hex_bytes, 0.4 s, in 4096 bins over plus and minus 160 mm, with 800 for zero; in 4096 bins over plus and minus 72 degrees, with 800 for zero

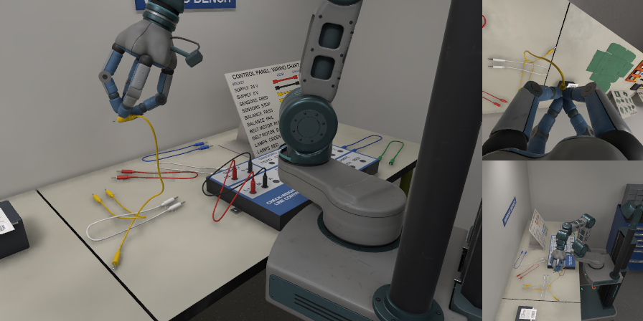R -213 187 655, -42 88 -21, -85 -46 -25, 4, tips 0 -15 155, 12 0 155, 0 9 153, -8 0 153. Base. Camera 1317, 0 41 91, 100 0 0

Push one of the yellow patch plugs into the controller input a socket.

7018CC6A875278AB5FFFF800800800800800800800800800800800800800800800
